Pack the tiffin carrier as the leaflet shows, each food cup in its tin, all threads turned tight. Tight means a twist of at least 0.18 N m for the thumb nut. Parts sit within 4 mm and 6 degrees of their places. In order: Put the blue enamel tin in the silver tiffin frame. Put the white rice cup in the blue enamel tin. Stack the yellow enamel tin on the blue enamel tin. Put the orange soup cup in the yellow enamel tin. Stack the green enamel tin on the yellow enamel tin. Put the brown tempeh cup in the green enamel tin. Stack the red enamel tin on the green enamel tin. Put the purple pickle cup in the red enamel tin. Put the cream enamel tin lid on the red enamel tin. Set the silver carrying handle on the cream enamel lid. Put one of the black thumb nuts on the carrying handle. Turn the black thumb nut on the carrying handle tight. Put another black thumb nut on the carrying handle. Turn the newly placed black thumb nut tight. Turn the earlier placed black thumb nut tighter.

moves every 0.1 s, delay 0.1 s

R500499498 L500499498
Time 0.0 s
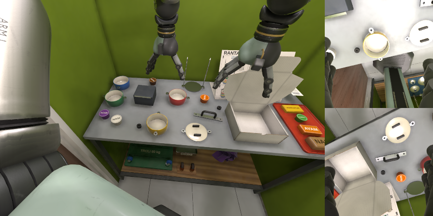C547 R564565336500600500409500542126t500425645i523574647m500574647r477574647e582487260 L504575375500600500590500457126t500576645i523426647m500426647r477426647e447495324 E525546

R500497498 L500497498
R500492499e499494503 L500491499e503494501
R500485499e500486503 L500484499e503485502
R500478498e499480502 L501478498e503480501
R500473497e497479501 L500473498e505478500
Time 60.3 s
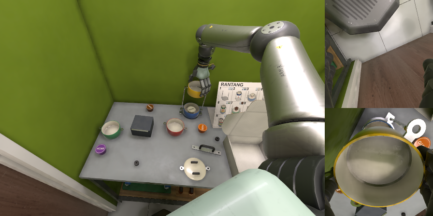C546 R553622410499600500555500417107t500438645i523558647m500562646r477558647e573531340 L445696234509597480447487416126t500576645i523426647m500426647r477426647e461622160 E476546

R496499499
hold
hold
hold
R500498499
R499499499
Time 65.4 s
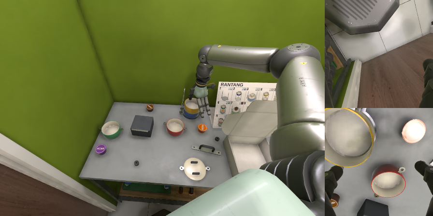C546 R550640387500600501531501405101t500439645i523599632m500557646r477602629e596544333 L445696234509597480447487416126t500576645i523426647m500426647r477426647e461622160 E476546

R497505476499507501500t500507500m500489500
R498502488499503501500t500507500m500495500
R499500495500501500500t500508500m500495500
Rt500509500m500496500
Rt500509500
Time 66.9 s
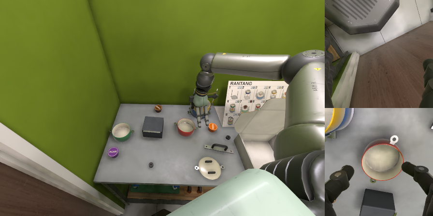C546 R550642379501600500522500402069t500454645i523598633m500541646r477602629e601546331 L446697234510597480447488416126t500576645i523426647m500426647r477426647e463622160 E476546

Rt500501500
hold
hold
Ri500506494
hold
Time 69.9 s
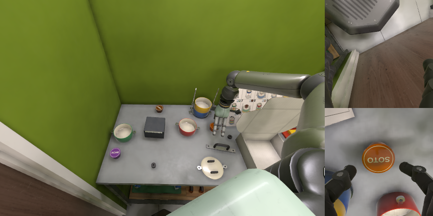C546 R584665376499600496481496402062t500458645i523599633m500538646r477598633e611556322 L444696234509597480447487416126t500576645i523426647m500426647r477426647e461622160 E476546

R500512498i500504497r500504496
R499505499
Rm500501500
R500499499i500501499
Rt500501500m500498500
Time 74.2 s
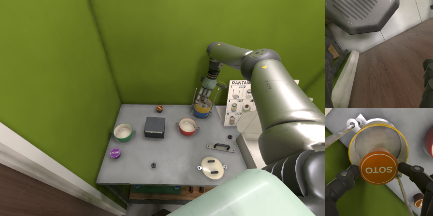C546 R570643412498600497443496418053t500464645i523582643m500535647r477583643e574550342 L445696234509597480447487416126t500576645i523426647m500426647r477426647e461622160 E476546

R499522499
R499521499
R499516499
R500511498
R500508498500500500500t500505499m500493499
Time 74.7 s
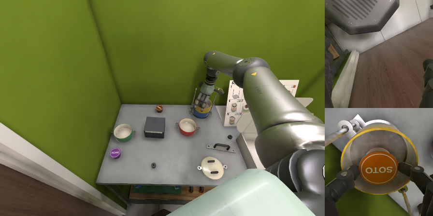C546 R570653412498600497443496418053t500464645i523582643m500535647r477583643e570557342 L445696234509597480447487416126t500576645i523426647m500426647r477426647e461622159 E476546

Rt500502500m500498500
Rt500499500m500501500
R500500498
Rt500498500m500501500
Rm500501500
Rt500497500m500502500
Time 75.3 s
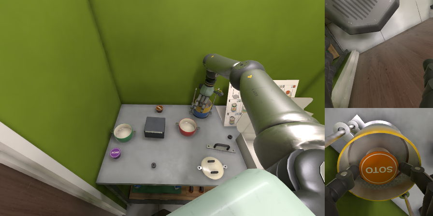C546 R570655412498600496443496418055t500463645i523582643m500536647r477583643e569558343 L445696234509597480447487416126t500576645i523426647m500426647r477426647e461622160 E476546

hold
Rt500497500m500503500
Rt500496500
hold
Rt500496500m500504500
Rt500496500
hold
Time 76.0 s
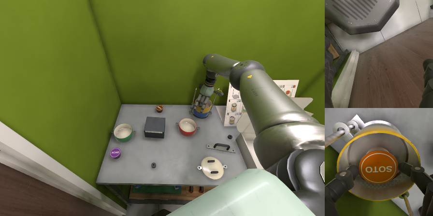C546 R570655412498600496443496418056t500462645i523582643m500536647r477583643e569558343 L445696234509597480447487416126t500576645i523426647m500426647r477426647e461622160 E476546

Rt500495500m500505499
R500499498
R500492498
R500483498t500495500m500506500
R496470495m500503501
R491462489t500497500i500506497m500502501r500506497
R482466479t500496500i500513492m500504500r500513492
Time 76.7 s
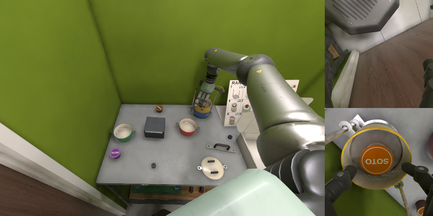C546 R568644410498600497443496418066t500457645i523583642m500541647r477584643e576550341 L445696234509597480447487416126t500576645i523426647m500426647r477426647e461622159 E476546

R473478470501500500500t500493500i500515491m500507500r500513491
R467491465501500499500t500491500i500514491m500510500r500511492
R463500463501500499500t500489500i500509493m500511500r500509493
R460505463t500488500i500505496m500511500e511499495
R460506465500500500500t500487500m500512500r500504497e502500499
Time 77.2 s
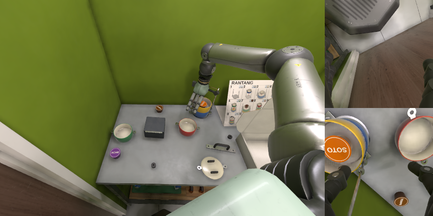C546 R551640393500600499442499418090t500446645i523600631m500553647r477601631e590545336 L445696234509597480447487416126t500576645i523426647m500426647r477426647e461622160 E476546

R457506468501500500500t500490500i500502498m500512500e496501502
R456507471t500488500m500512500
R453506476t500490501m500510500r500501499
R451507480e469498512
R450507484t500494500e465494512
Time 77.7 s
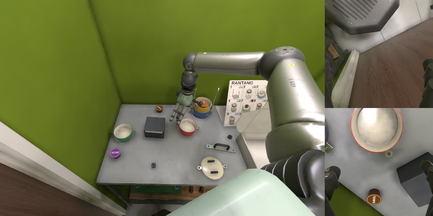C546 R526644379500600500442500418122t500430646i523602629m500570647r477601631e582546339 L445696234509597480447487416126t500576645i523426647m500426647r477426647e461622160 E476546

R450506487500500500500t500496499r500502498
R450506489t500498499
R449506490
R449506491
R450506491
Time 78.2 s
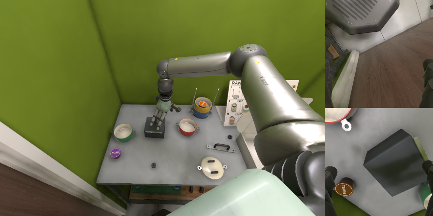C546 R499648373500600500442500418126t500428645i523602629m500571647r477601631e560547344 L445696234509597480447487416126t500576645i523426647m500426647r477426647e461622160 E476546

R449506491e453505501
R448507490
R449506491
R449506491
R450506491
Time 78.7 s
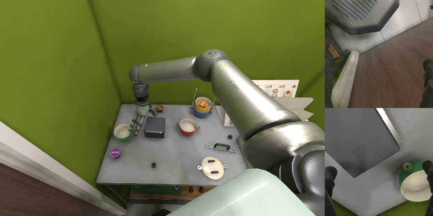C546 R471652369500600499442500418126t500428645i523602629m500571647r477601631e534551343 L445696234509597480447488416126t500576645i523426647m500426647r477426647e461622160 E476546

R450506491
R453506491501501500500
R457505492
R467504493
R479502496
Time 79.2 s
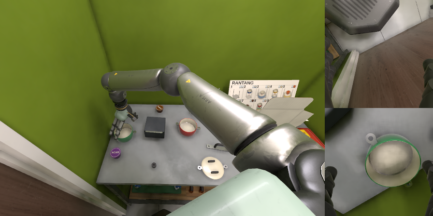C546 R447655365500600500442500419126t500428645i523602629m500571647r477601631e508557332 L445696234510597480447488416126t500576645i523426647m500426647r477426647e462622160 E476546

R491500498
R498500499
hold
hold
hold
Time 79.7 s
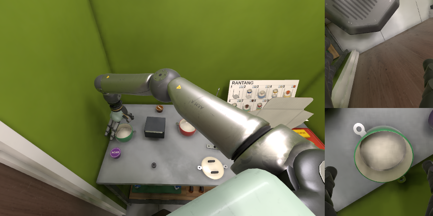C546 R444656364500600500442500419126t500428645i523602629m500571647r477601631e504558330 L445696234510597480447488416126t500576645i523426647m500426647r477426647e462622160 E476546

hold
R502499499
R503499500
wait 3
Ri500499501r500501499
Rt500499500i500493506m500501500r500495504
Rt500498500i500483512m500502500r500485510
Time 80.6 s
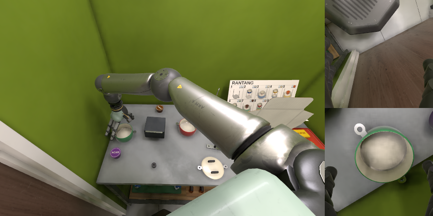C546 R444656365500600500442500419126t500428645i523602629m500571647r477600631e505558330 L445696234510597480447488416126t500576645i523426647m500426647r477426647e462622160 E476546

Rt500497500i500476515m500502500r500478513
Ri500478512m500502500r500481510
Ri500486507r500490504
Rr500498499
Rr500501498
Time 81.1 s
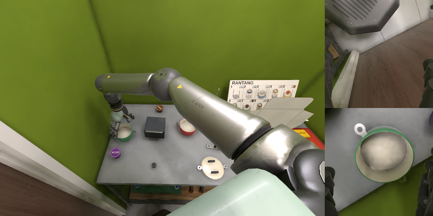C546 R445656365500600500442500419126t500424645i523576646m500574647r477572649e505558330 L445696234510597480447488416126t500576645i523426647m500426647r477426647e462622160 E476546

Rr500503497
R500501498t500503500i500496500m500497500r500499498
R496505497i500499500m500499500r500500499
R494511497t500506502i500497501m500497501r500497501
R494519497500499501500t500501500i500498500m500498500r500499500
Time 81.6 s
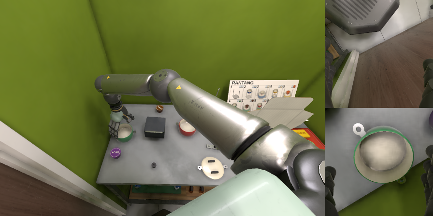C546 R443657364500600500442500419126t500427645i523572646m500572647r477572647e502560328 L445696234510597480447488416126t500576645i523426647m500426647r477426647e461622160 E476546

R497524499t500501500i500498500m500499500
R499524499t500506502i500497501m500497501r500497501
R501520499500500500500t500500499i500499499m500499499r500499499
R501515499t500502500i500498500m500499500r500499500
R501509499t500506502i500496501m500497501r500497501
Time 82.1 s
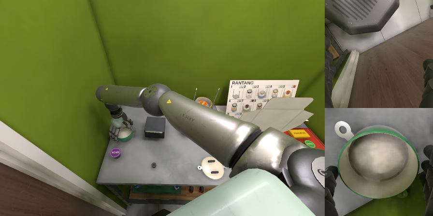C546 R442669364500600499442499418120t500431646i523569647m500569647r477569647e496569322 L445696234510597480447488416126t500576645i523426647m500426647r477426647e462622160 E476546

Rt500498499i500501500m500501500r500501500
Rt500498499m500500499r500500499
Rt500495498i500500499m500501499r500501499
Ri500496499m500497499r500497499
Ri500492500m500494500r500494500
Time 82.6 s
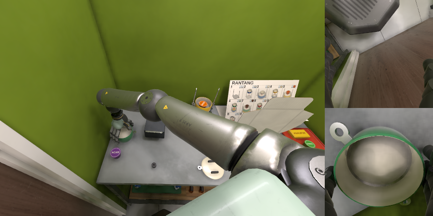C546 R442671364500600500442499418122t500429645i523567647m500568647r477568647e496570321 L445696234510597480447488416126t500576645i523426647m500426647r477426647e462622160 E476546

Rt500499500i500490500m500491500r500491500
Ri500495500m500490500r500490500
Ri500495500m500501500r500495500
Ri500497500m500503500r500495500
Rt500507501m500498500r500499500
Rt500514503i500495501m500492501r500496501
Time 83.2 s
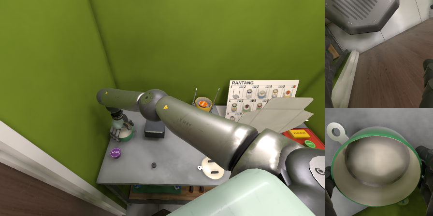C546 R442671364500600500442500418118t500427645i523557647m500563647r477557647e496570321 L445696234510597480447488416126t500576645i523426647m500426647r477426647e462622160 E476546

Rt500518503i500493501m500489501r500494501
Ri500492501
Rt500514502i500489501m500487501r500491501
Ri500488501m500486501
Rt500512502
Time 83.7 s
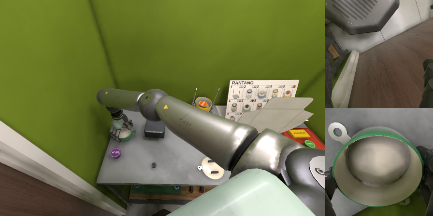C546 R442671364500600500442499418107t500435646i523556647m500560647r477556647e496570321 L445696234510597480447488416126t500576645i523426647m500426647r477426647e462622160 E476546

R502500499m500487501
R502499499
R502492499
R502484499
R505470501
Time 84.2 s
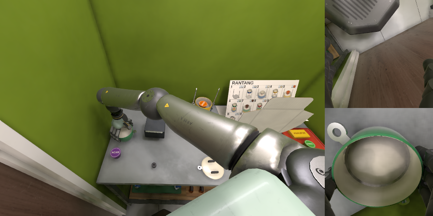C546 R442668364500600500442499418108t500434645i523555647m500559647r477555647e498568323 L445696234510597480447488416126t500576645i523426647m500426647r477426647e462622160 E476546

R511459502
R521455506e532465526
R532459510e538466526
R540466513499500500500
R544472515
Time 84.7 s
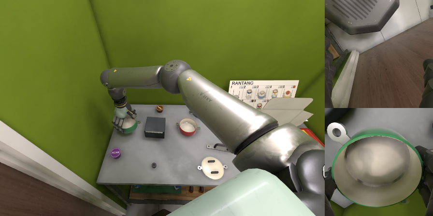C546 R454648369499600500442500418108t500434645i523555647m500559647r477555647e517551337 L445696234510597480447488416126t500576645i523426647m500426647r477426647e462622160 E476546

R546475516e542477515
R546476516e541475511
R547476516e540478508
R546477515499499500500
R545476516e536481502
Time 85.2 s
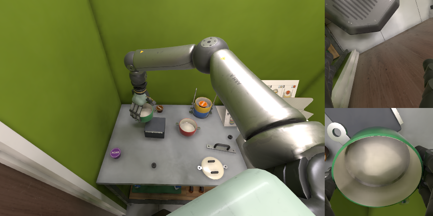C546 R479635378499600499443499418108t500434645i523555647m500559647r477555647e540540343 L445696234510597480447488416126t500576645i523426647m500426647r477426647e461622160 E476546

R545476516e532478499
R546476516e532481498
R545476515e531485497
R545476516e528487496
R545476516500499500500e526488495
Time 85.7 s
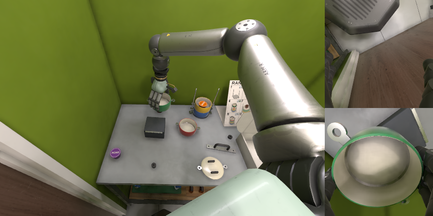C546 R503623387499600499443498418108t500434645i523555647m500559647r477555647e558530342 L445696234509597480447488416126t500576645i523426647m500426647r477426647e461622160 E476546

R545477516e525489494
R546477516
R546480515
R547484516
R548489516
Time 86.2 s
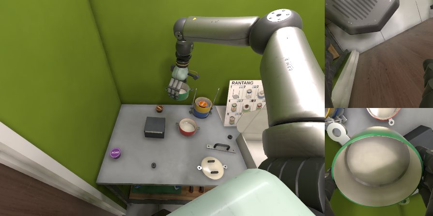C546 R528612397499600499444498417108t500434645i523555647m500559647r477555647e571525338 L445696234509597480447488416126t500576645i523426647m500426647r477426647e461622160 E476546

R550492517
R550497517500499500500
R548501516e506502499
R549504516
R548505516
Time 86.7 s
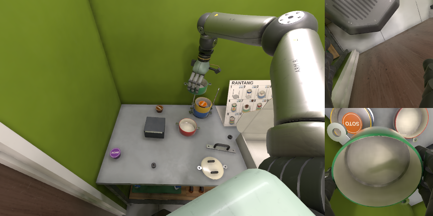C546 R556612407498600498445497417108t500434645i523555647m500559647r477555647e577527337 L445696234509597480447487416126t500576645i523426647m500426647r477426647e461622160 E476546

R541512513
R532519510
R518520505
R506517501
R499510499
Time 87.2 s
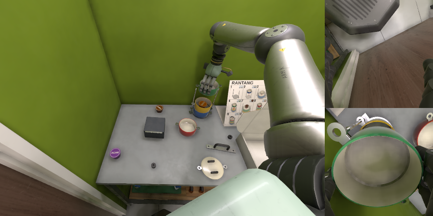C546 R570621412498600498445498417108t500434645i523555647m500559647r477555647e577534339 L445696234509597480447487416126t500576645i523426647m500426647r477426647e461622159 E476546

hold
hold
hold
R500498498
Rt500514502i500490500m500487501r500493500
R499498498
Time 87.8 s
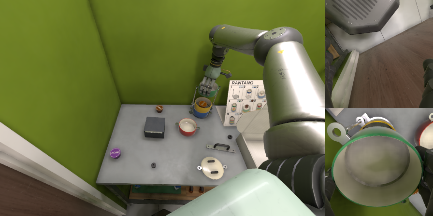C546 R570623412499600499445498417107t500434645i523555647m500559647r477555647e577535339 L445696234509597480447487416126t500576645i523426647m500426647r477426647e461622160 E476546

R498498498
R498499498499500500500
R498500498
R499501498
R500502498
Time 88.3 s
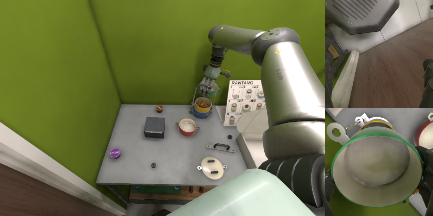C546 R570623412499600497445497417107t500435645i523555647m500559647r477555647e576535340 L445696234509597480447487416126t500576645i523426647m500426647r477426647e461622160 E476546

R500504498
R499505498
R499503498
hold
hold
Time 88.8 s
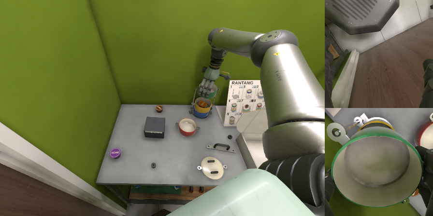C546 R570626412498600497445497417107t500435645i523555647m500559647r477555647e576536340 L445696234509597480447487416126t500576645i523426647m500426647r477426647e461622159 E476546

hold
hold
R499498498
R498498497
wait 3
R499505499
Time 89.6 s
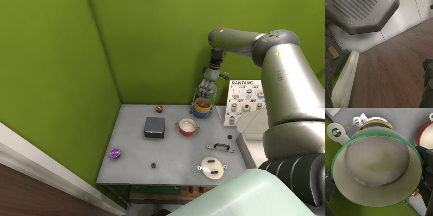C546 R569626411498600497445497417107t500435645i523555647m500559647r477555647e576536340 L445696234509597480447487416126t500576645i523426647m500426647r477426647e461622160 E476546

R499514499
R500526498
R500533499
R500532499e497524504
R500526499e497521504
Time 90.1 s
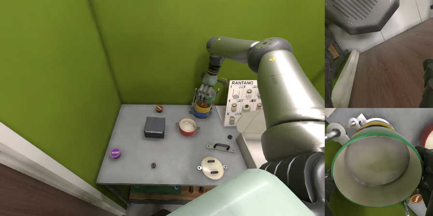C546 R569638411499600497445497417107t500435645i523555647m500559647r477555647e575545341 L445696234509597480447487416126t500576645i523426647m500426647r477426647e461622160 E476546

R500518498e498515503
R499510498
R499504498
hold
hold
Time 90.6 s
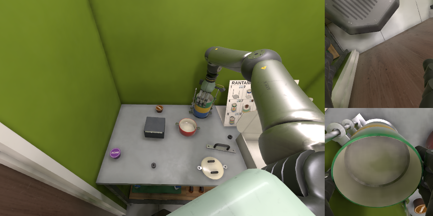C546 R569646411498600497445497417107t500435645i523555647m500559647r477555647e575549342 L445696234509597480447487416126t500576645i523426647m500426647r477426647e461622160 E476546

hold
R500499498t500511503i500495500m500488502r500496501
Rt500505503i500509500m500495502r500505500
Rt500500503i500523497m500505502r500529494
Rt500492500i500532492m500511500r500540487
R499499498500499500500i500536485m500508500r500535486
R499499498i500523488m500509499r500522487
